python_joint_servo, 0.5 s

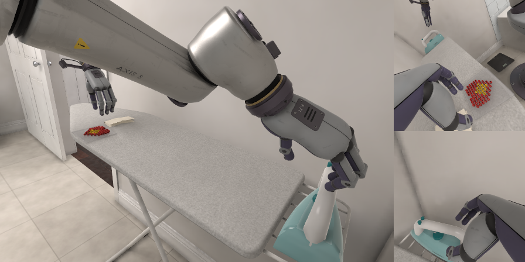R joints 2 27 88 -74 42 124, 676 -414 1062, 51 16 -85, 29 -96 0, 58, tips 16 14 137, 26 89 138, 5 89 138, -15 89 134. L joints 10 27 77 17 72 -95, 489 325 963, 1 2 -100, -21 98 1, 56, tips 16 -15 137, 26 -87 138, 6 -88 138, -15 -88 134. Camera 316 -558 1246, 55 74 -40, 82 -57 7
right.servo_j([0.029, 0.472, 1.533, -1.293, 0.725, 2.171])
right.gripper.move(0.058)
right.move_thumb(0.016, 0.014, 0.137)
right.move_index(0.026, 0.089, 0.138)
right.move_middle(0.005, 0.089, 0.138)
right.move_ring(-0.015, 0.089, 0.134)
left.servo_j([0.183, 0.463, 1.344, 0.304, 1.258, -1.652])
left.gripper.move(0.056)
left.move_thumb(0.016, -0.015, 0.137)
left.move_index(0.026, -0.087, 0.138)
left.move_middle(0.006, -0.088, 0.138)
left.move_ring(-0.015, -0.088, 0.134)

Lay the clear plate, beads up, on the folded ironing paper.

right.servo_j([0.029, 0.471, 1.533, -1.294, 0.725, 2.173])
right.move_thumb(0.016, 0.013, 0.137)
left.servo_j([0.110, 0.348, 1.592, 0.343, 1.104, -1.626])
left.move_index(0.025, -0.088, 0.138)
left.move_middle(0.005, -0.088, 0.138)
